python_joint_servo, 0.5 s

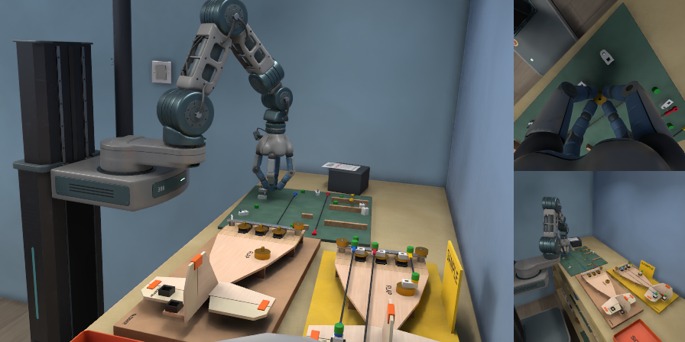R joints -7 -52 18 127 0 35 50, 381 287 852, 0 0 -100, 99 17 0, 19, tips 0 -18 158, 20 0 158, 0 20 157, -18 0 158. Torso joints 576. Base. Camera 848 -1126 1254, -34 91 -24, 93 35 4
arm.servo_j([-0.122, -0.915, 0.306, 2.221, -0.003, 0.610, 0.869])
arm.gripper.move(0.019)
arm.move_thumb(0.000, -0.018, 0.158)
arm.move_index(0.020, 0.000, 0.158)
arm.move_middle(0.000, 0.020, 0.157)
arm.move_ring(-0.018, 0.000, 0.158)
torso.move(0.576)
base.move(0.000, 0.000, 0.000)

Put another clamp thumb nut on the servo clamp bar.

arm.servo_j([0.141, -1.028, 0.059, 2.382, 0.000, 0.699, 0.086])
arm.gripper.move(0.004)
arm.move_thumb(0.000, -0.015, 0.156)
arm.move_index(0.016, 0.000, 0.156)
arm.move_middle(0.000, 0.018, 0.156)
arm.move_ring(-0.013, 0.000, 0.156)
